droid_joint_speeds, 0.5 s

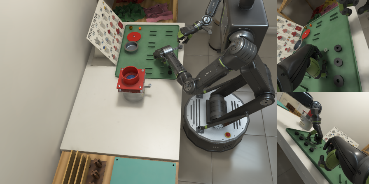R joints -3 75 -62 126 -79 -34 124, 316 -204 825, 49 29 -82, 71 41 57, 11, tips 17 29 106, 17 66 108, 7 43 74, -9 41 66, -21 39 59. L joints 38 10 -65 84 38 -57 0, 433 -93 766, -1 0 -100, -50 87 1, 15, tips 17 -26 106, 17 -68 107, 6 -43 74, -9 -40 66, -21 -39 60. Torso joints 446. Base. Camera 331 1073 2087, 15 -56 -82, -99 -12 -9

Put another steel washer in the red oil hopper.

[0.00, 0.00, 0.00, 0.00, 0.00, 0.00, 0.00, 0.89, 0.000, 0.000, 0.000, 0.000, 0.000, 0.000, 0.000, 0.000, 0.000, 0.000, 0.000, 0.000, 0.000, 0.000, 0.000, -0.01, 0.00, -0.01, -0.03, 0.00, 0.03, -0.01, 0.89, 0.001, -0.011, -0.001, 0.000, 0.010, 0.000, 0.000, 0.000, 0.000, 0.000, 0.000, 0.000, 0.000, 0.000, 0.000, 0.000, 0.000, 0.000, 0.000]
